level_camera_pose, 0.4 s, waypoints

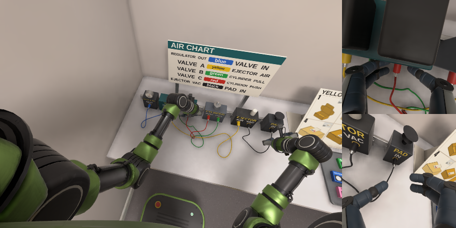R 527 724 326, 43 70 57, 86 -51 -1, 40, tips 0 -29 129, 12 28 131, -12 28 130. L 105 796 505, 4 95 32, 99 0 -12, 35, tips 0 26 140, 12 -25 141, -12 -27 141. Base. Camera 839, 0 84 54, 100 0 0
R632681331543570557586449499040t500500500i500500500m500500500 L526699376504595532599500488035t500500500i500500500m500500500 B500500500

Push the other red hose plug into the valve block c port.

Rt500499500 L522689365516590540597493476077t500518505i500469504m500484504
